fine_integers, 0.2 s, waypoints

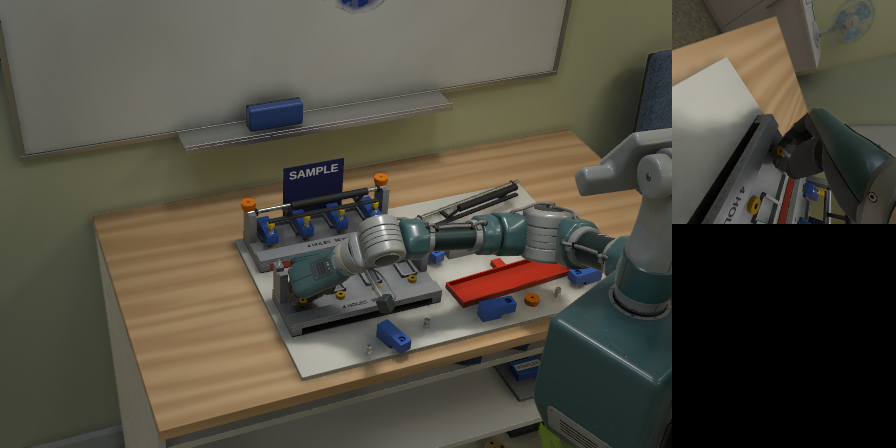R 624 68 55, 49 -20 -85, 38 93 0, 4, tips 15 34 124, 15 61 126, 7 45 63, -10 43 56, -22 42 51. Camera -320 953 1197, 56 -57 -60, -69 -72 4
62399,6849,5496,4970,25470,-1446,397,1537,3364,12443,1542,6051,12576,689,4471,6257,-1011,4264,5555,-2198,4205,5080

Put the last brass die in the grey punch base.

62296,6877,5149,4990,25472,-1446,0,1600,4226,12152,1640,5189,12333,683,4425,6290,-1022,4286,5514,-2158,4209,5097
